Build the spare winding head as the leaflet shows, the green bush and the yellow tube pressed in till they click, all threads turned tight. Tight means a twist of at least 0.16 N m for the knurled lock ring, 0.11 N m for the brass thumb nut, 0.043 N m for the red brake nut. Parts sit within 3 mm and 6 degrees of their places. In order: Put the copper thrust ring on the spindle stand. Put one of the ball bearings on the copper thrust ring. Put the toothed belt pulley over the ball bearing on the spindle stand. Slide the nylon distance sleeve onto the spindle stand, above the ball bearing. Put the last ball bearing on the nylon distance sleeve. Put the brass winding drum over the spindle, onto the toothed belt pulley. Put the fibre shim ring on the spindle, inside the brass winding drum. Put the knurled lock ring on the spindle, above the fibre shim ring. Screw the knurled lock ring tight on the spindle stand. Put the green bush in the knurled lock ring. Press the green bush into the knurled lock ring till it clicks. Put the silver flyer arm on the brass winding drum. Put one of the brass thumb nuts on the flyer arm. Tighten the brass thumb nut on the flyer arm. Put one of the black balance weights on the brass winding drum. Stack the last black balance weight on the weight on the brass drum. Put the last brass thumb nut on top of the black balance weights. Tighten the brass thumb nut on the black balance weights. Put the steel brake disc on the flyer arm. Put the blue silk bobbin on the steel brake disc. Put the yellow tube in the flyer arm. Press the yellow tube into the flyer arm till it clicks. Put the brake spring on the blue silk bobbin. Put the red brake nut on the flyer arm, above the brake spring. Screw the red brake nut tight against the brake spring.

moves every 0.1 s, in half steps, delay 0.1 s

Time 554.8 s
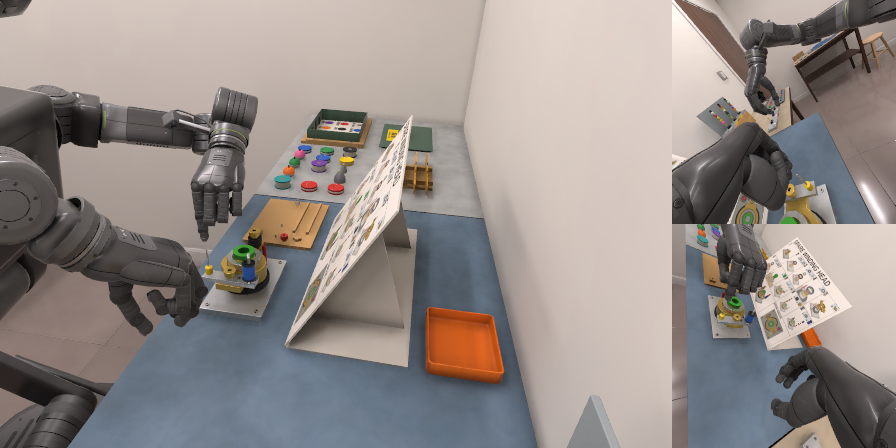C530 R450594355500600500583500556022t515528625i524565625m506565626r490540566l479539559e374567292 L450598411493595470499530595000t523454582i517451624m506456575r490461571l477461563e430593513

L496506503i500501500
L497510505
L497510505i499498501
L497508505
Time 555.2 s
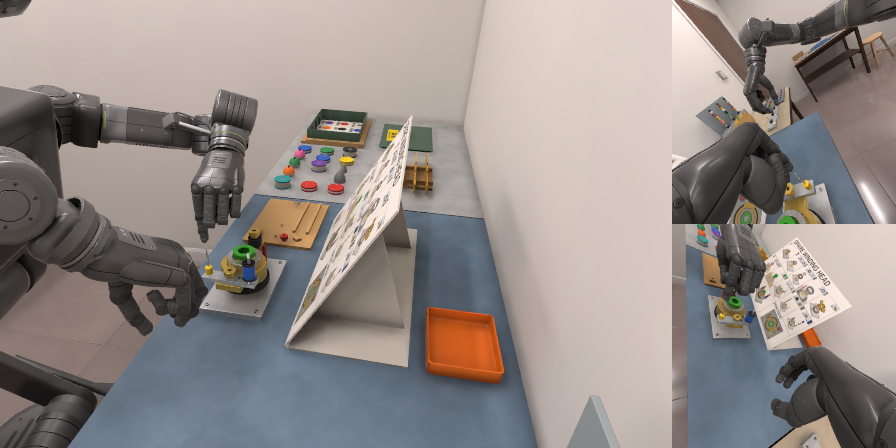C530 R450594355500600501583500556022t515528625i523565625m506565626r490540566l479539559e374567292 L449599411493595470499530595000t521456580i518454624m506456574r490460566l478461560e430594514

L496508503i500499500
L498506502
L498504502
L498502502i500498501
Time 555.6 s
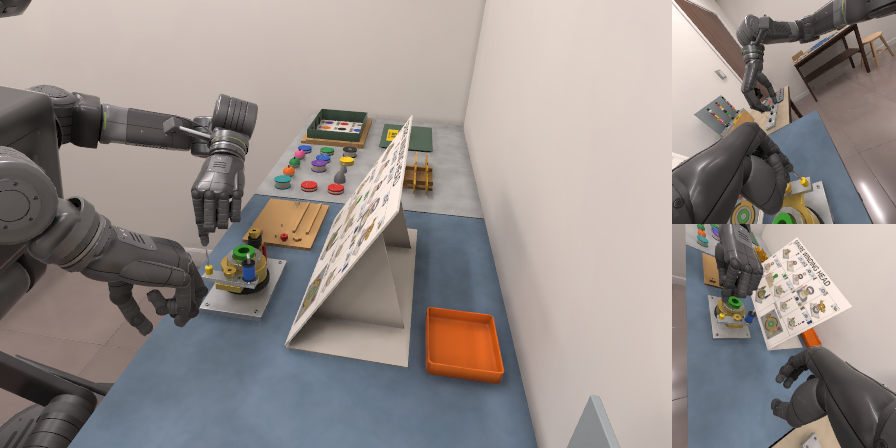C530 R450594355500600500583500556022t515528625i524565625m506565626r490540566l479539559e374567292 L449601411493595470499530595000t521456580i518454624m506456574r490460566l478461560e429595514

L498502502t500499500i500498501
L498504502
L498504502i499499500
L498504500
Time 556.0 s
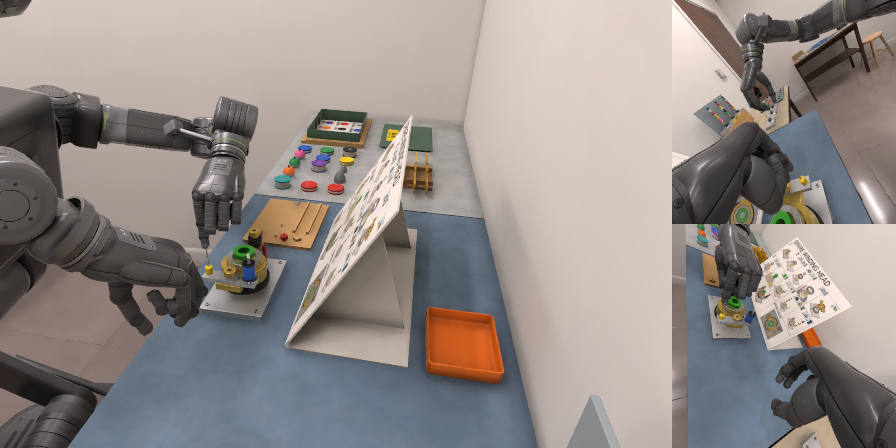C530 R450594355500600501583500556022t515528625i524565625m506565626r490540566l479539559e374567292 L449602411493595470499530595000t521456580i518453624m506456574r490460566l478461560e429596514

L498504500
L498504502i500498501
L498498502
Li499497501
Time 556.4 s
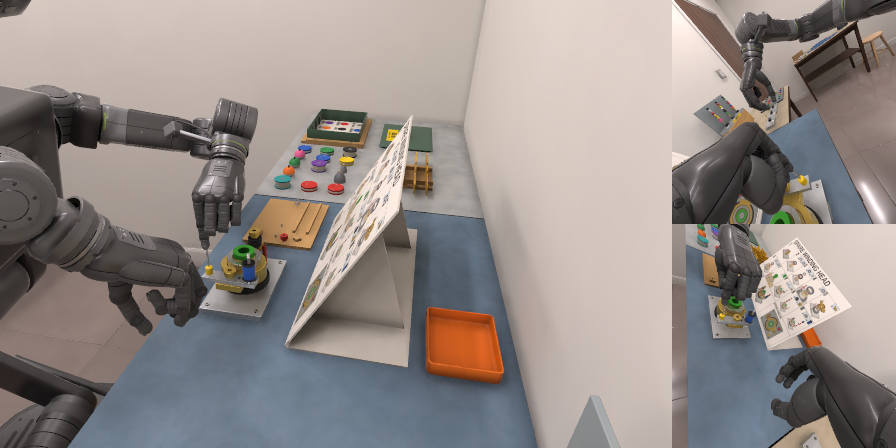C530 R450593355500600501583500556022t515528625i524565625m506565626r490540566l479539559e374567292 L449603411493595470499530595000t521456580i517454624m506456574r490460566l478461560e429596514

hold
hold
hold
hold
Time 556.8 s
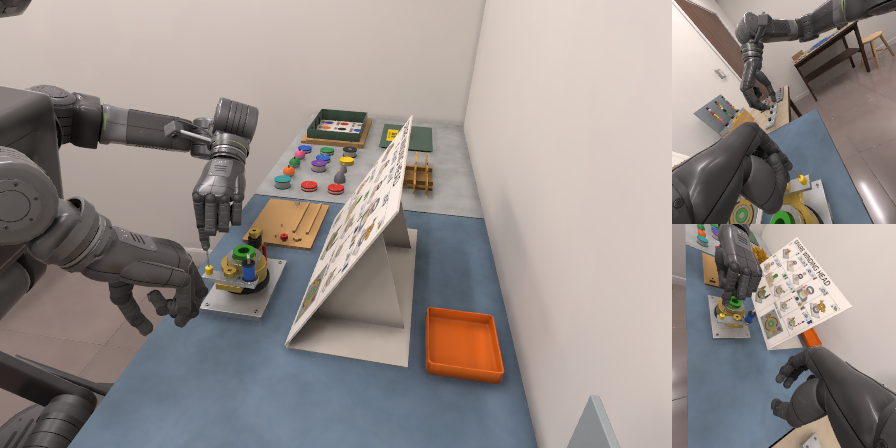C530 R450594355500600501583500556022t515528625i524565625m506565626r490540566l479539559e374567292 L449603411493595470499530595000t521456580i517451625m506456574r490460566l478461560e429596514

Li500501500
hold
L500498500
L500500500i500501500
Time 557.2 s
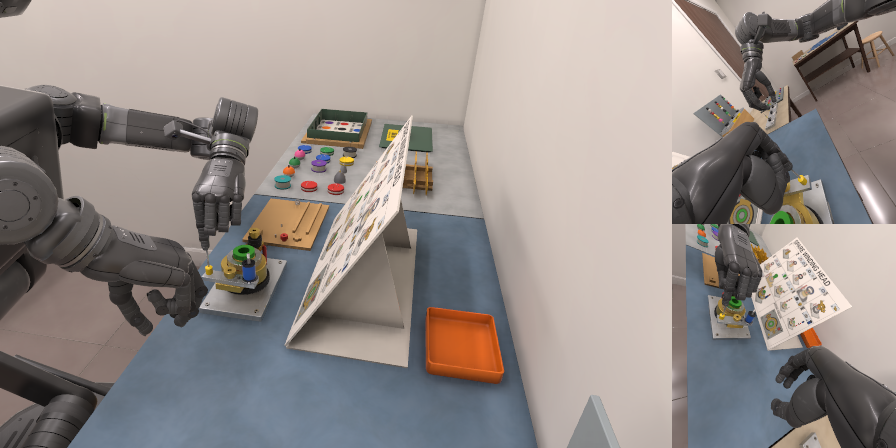C530 R450594355500600500583500556022t515528625i524565625m506565626r490540566l479539559e374567292 L449603411493595470499530595000t521456580i517451625m506456574r490460566l478461560e429596514

L500504500
L498506502
L498508502
L498512502
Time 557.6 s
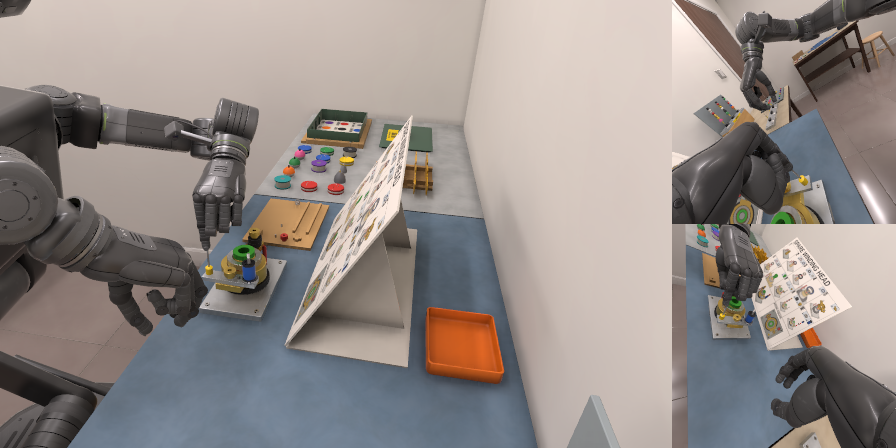C530 R450593355500600501583500556022t515528625i524565625m506565626r490540566l479539559e374567292 L450603411493595470499530595000t521456580i517452624m506456574r490460566l478461560e429596514

L498514502
L498518502
L496518503
L498498502500500500500
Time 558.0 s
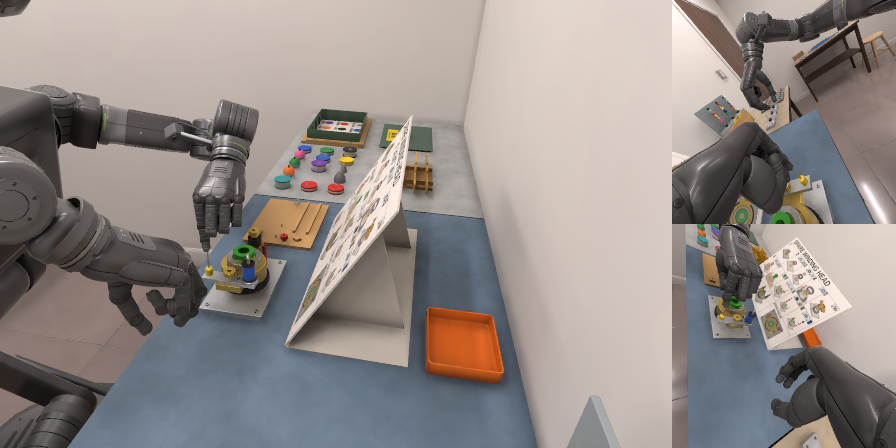C530 R450593355500600501583500556022t515528625i524565625m506565626r490540566l479539559e374567292 L450603411494595469499531595000t521456580i517451625m506456574r490460566l478461560e428597514

L498498502502500502500
hold
hold
L496502503
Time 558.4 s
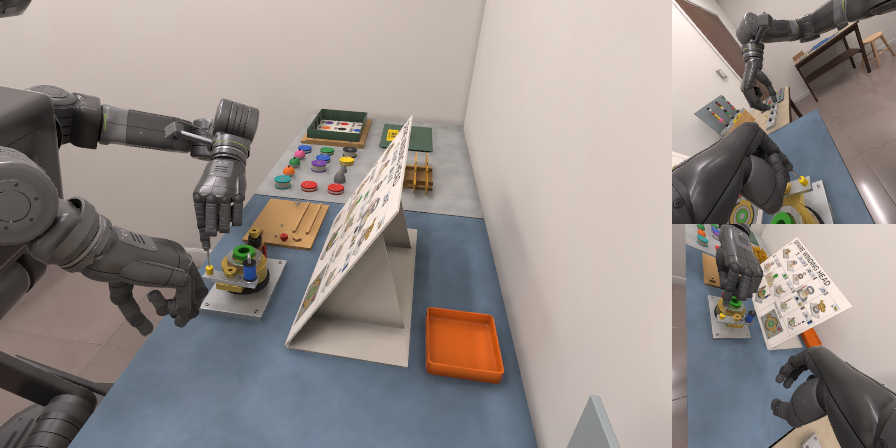C530 R450594355499600500583500556022t515528625i524565625m506565626r490540566l479539559e374567292 L450603411493595469499531595000t521456580i517453624m506456574r490460566l478461560e429597514

hold
hold
L498496502
L498490502
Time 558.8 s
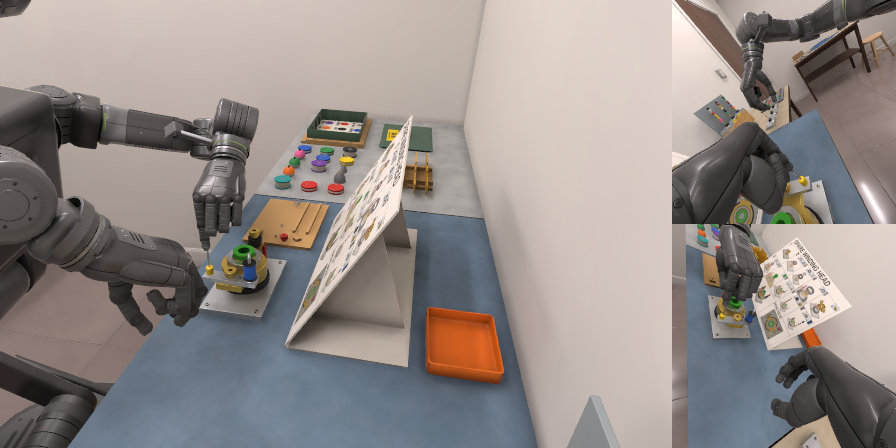C530 R450593355500600500583500556022t515528625i524565625m506565626r490540566l479539559e374567292 L450603411493595469499531595000t521456580i517453624m506456574r490460566l478461560e429597514

L498490500
L498490498
hold
hold
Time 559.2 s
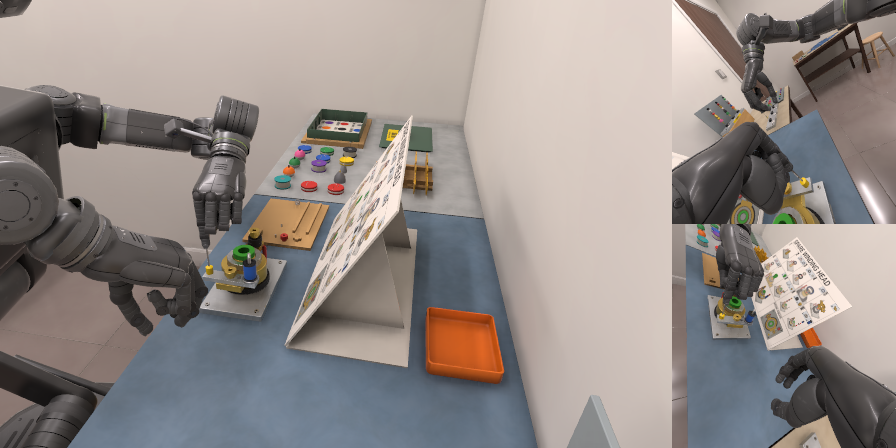C530 R450594355500600501583500556022t515528625i524565625m506565626r490540566l479539559e374567292 L450601411493595470499530595000t521456580i517453624m506456574r490460566l478461560e429596513

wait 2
L500498500
L500500500
L498502500
L498504502
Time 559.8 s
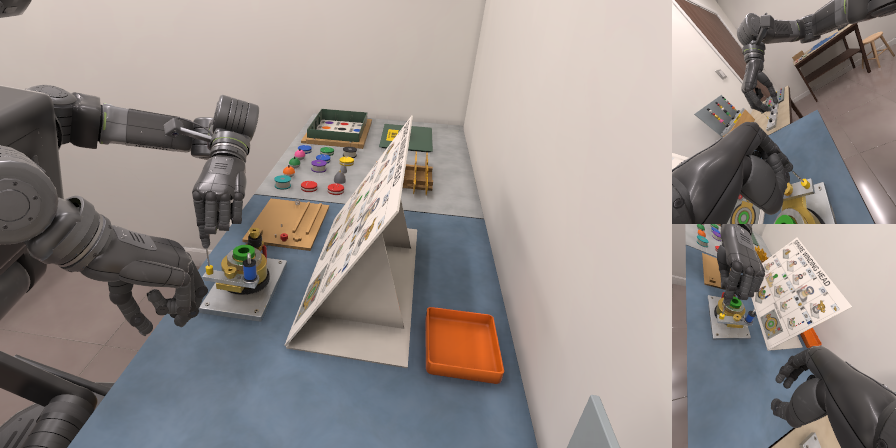C530 R450593355500600500583500556022t515528625i524565625m506565626r490540566l479539559e374567292 L450601410493595470499530595000t521456580i517453624m506456574r490460566l478461560e429596513

L498504502
L498504502
L498504500
L498504500
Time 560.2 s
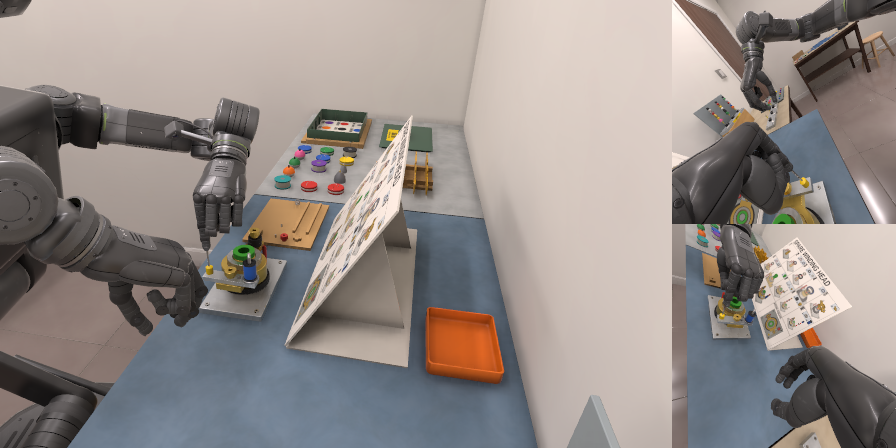C530 R450593355500600501583500556022t515528625i524565625m506565626r490540566l479539559e374567292 L450603410493595470498530595000t521456580i517453624m506456574r490460566l478461560e429596513

L496506503
L498508502i500499500
L498506502
L498504502i500498501
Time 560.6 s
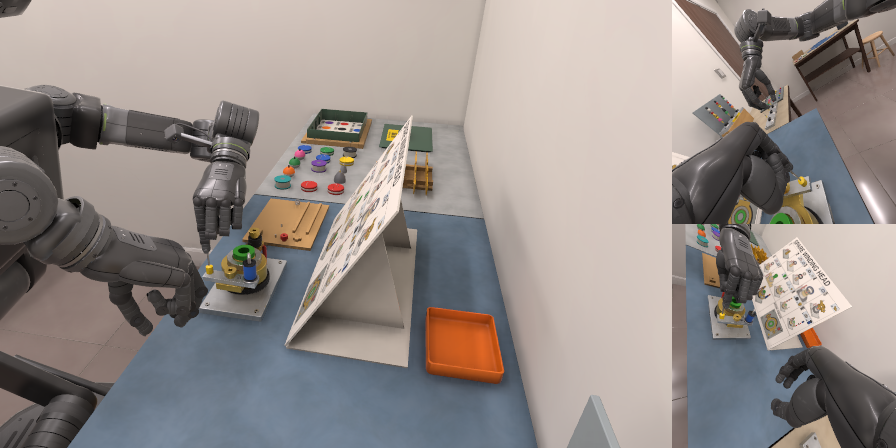C530 R450594355500600501583500556022t515528625i524565625m506565626r490540566l479539559e374567292 L450604410493595470499530595000t521456580i517453624m506456574r490460566l478461560e429597513

hold
hold
hold
hold
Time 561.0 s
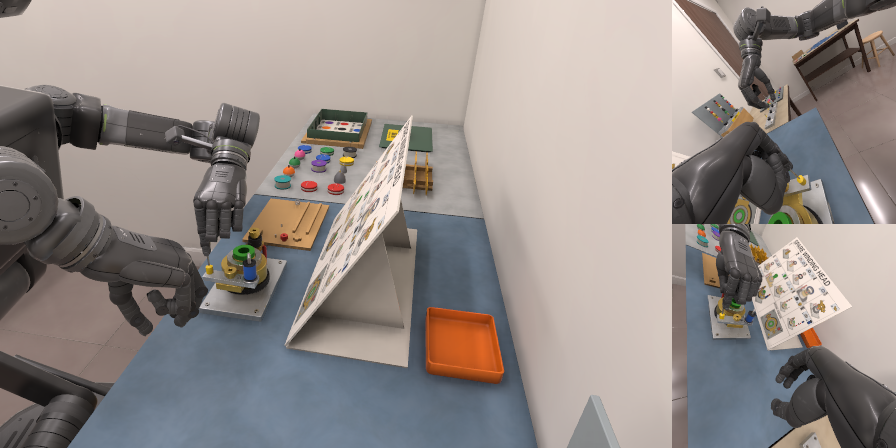C530 R450594355500600500583500556022t515528625i524565625m506565626r490540566l479539559e374567292 L450605410493595470499530595000t521456580i517451625m506456574r490460566l478461560e429598513

L498490502502500500500i499500500
L496482501506500499500
L496476499513500495500
L496474499523500494500
L495478497529500493500i500501500
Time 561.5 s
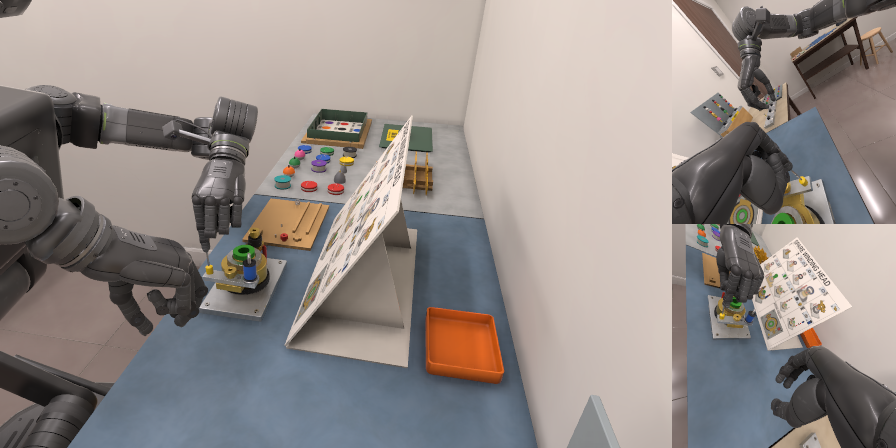C530 R450594355500600500583500556022t515528625i524565625m506565626r490540566l479539559e374567292 L450602410494596474499526597000t521456580i517451625m506456574r490460566l478461560e430594512

L495484497529500491500
L494490499523500492500
L496494501517500495500
L496496501
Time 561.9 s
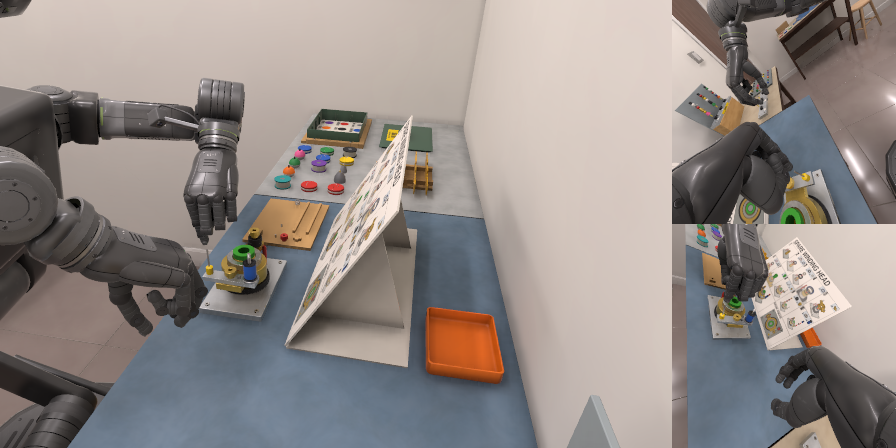C530 R450594355500600501583500556022t515528625i524565625m506565626r490540566l479539559e374567292 L449599410500600493500507600000t521456580i517452624m506456574r490460566l478461560e434584506

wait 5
L496498501
hold
hold
hold
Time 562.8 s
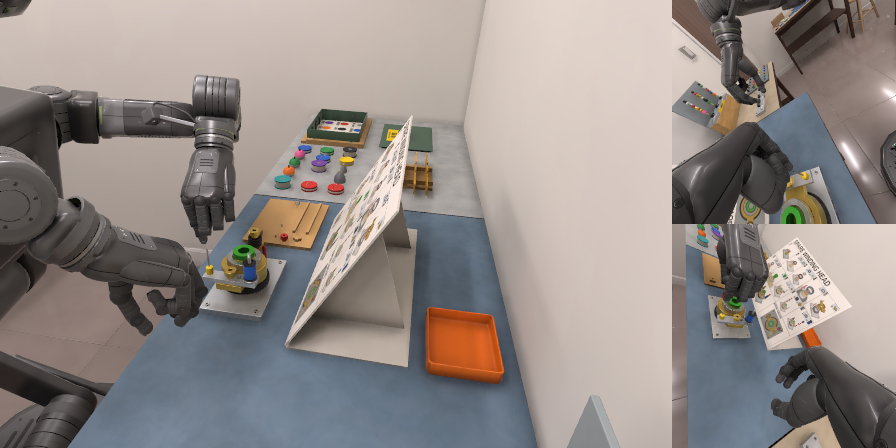C530 R450594355500600501583500556022t515528625i524565625m506565626r490540566l479539559e374567292 L449599410501600497500503600000t521456580i517452624m506456574r490460566l478461560e435582505

Lt500500502i500497501
Lt499502517i498483504
Lt497519538i498463504
Lt495542540i498452499
Lt496551523i500461495
